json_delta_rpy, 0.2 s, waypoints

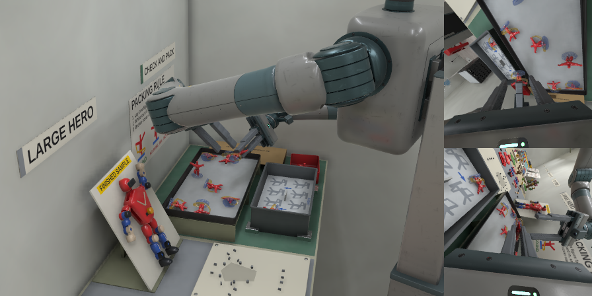R 549 -163 177, 2 95 -31, 44 27 86, 13. L 574 -104 216, -43 -49 -76, 88 -5 -47, 61. Base. Camera -278 1175 907, 51 -75 -41, -82 -57 2

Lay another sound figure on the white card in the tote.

{"right": {"position": {"x": 0.3, "y": -0.3, "z": 0.0}, "grip": 0.08}, "left": {"position": {"x": -8.0, "y": -9.7, "z": -15.6}}, "base": {"forward": 0.0, "left": -0.1, "turn_left": 0.0}}
